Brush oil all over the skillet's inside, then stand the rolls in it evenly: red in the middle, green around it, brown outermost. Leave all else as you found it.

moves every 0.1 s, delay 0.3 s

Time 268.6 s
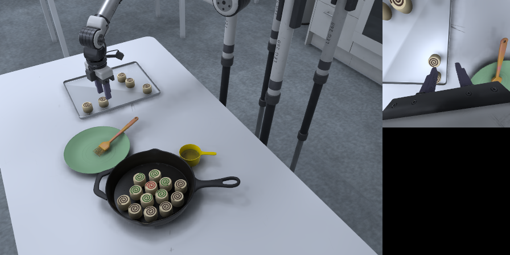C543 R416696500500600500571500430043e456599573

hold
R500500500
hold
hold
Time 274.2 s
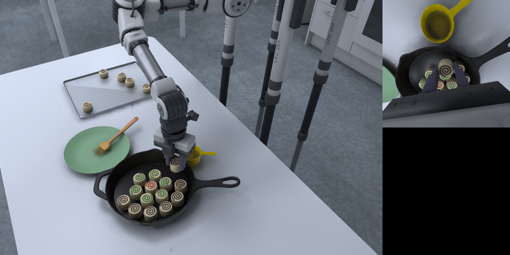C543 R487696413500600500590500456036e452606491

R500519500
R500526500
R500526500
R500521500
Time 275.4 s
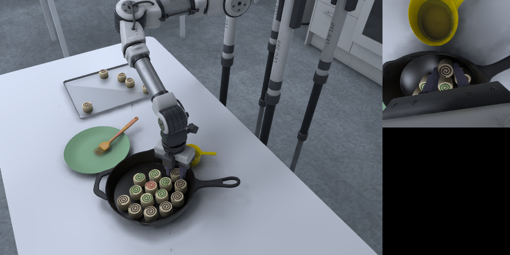C543 R487709413500600500590500456036e452613489

hold
hold
hold
hold
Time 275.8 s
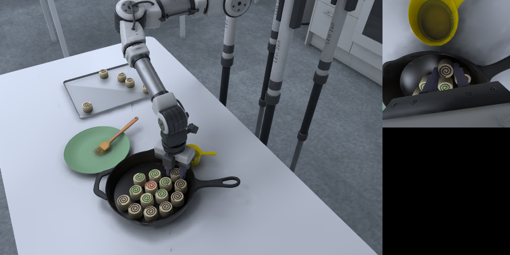C543 R487709413500600500590500456038e452613489

hold
hold
hold
hold
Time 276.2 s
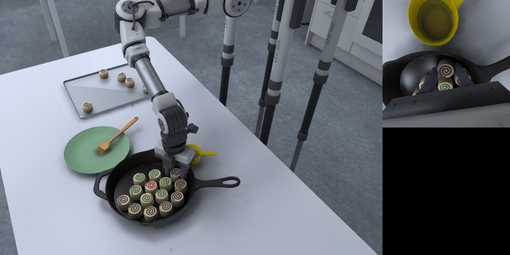C543 R487709413500600500590500456044e452613489

hold
R500498500
R500485501
R500464502
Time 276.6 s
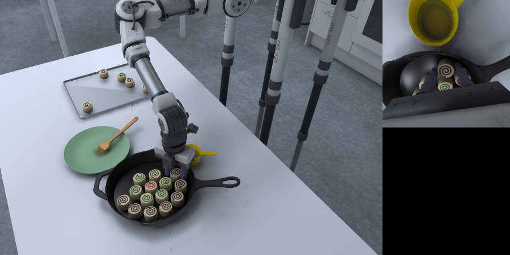C543 R487709413500600500590500456044e452613489

R495457514
R488468536
R482485555
R479495563
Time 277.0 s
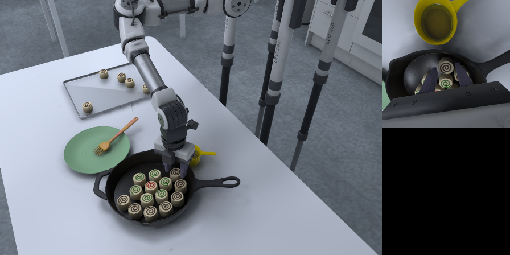C543 R487702413500600500590500456044e452610490

R479499566
R479501566
R479501566
R478501566
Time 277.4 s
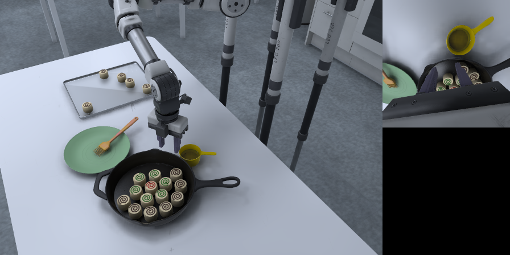C543 R481694432500600499590500456044e446601509

R478501566
R479501566
R479500565
R479500565
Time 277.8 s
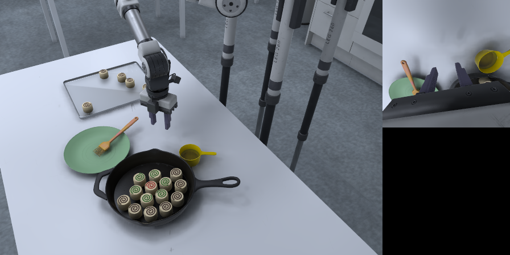C543 R472694458500600499590500456044e445596536

R479500566
R479501566e537499566
R480500566e542503564
R483501566e546498556
